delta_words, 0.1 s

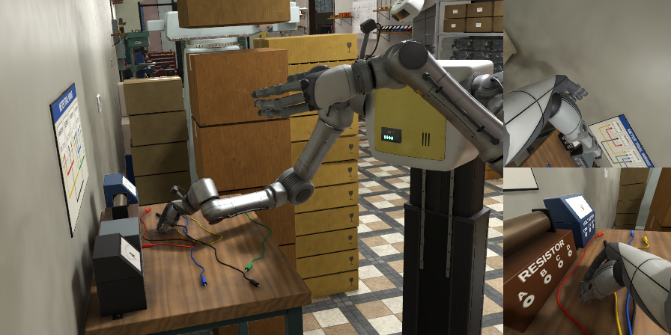R -348 645 1602, -61 77 -19, -31 -1 95, 0, tips 18 39 123, 19 62 124, 7 48 69, -11 46 62. L 42 116 1000, -81 8 59, 56 -24 79, 104, tips 9 10 133, 25 -112 135, 7 -113 135, -11 -113 131. Base. Camera 656, -2 27 96, 100 6 0

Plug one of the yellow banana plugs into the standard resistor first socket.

R up 2 open 1t500499500i500501500m500500500r500500500 L tipaway 0 B500500500
